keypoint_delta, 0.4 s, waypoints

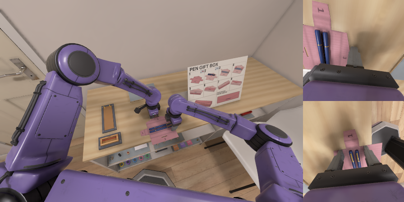R 121 619 307, 0 100 0, 29 0 -96, 62. L 2 618 358, 0 100 1, -29 -1 96, 0. Base. Head 8 52. Camera 1412, 0 79 62, 100 0 0

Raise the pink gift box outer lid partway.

R500507500498500504500499495 L504483490500500498500499498 B500500500
